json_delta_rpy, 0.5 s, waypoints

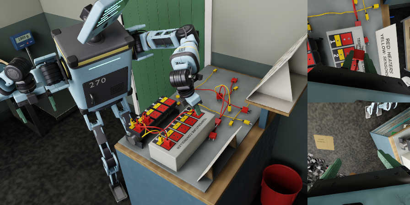R 321 -367 310, 0 0 -100, 0 100 0, 110. L 583 225 184, 3 33 -94, 100 -7 0, 31. Base. Camera 1303 -342 936, -71 36 -60, 52 85 -11

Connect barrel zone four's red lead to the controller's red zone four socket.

{"right": {"position": {"x": 0.0, "y": -0.1, "z": 0.2}}, "left": {"position": {"x": 2.0, "y": -47.0, "z": 13.4}, "rotation": {"roll": -30.9, "pitch": 2.1, "yaw": 10.5}, "grip": 0.16}}
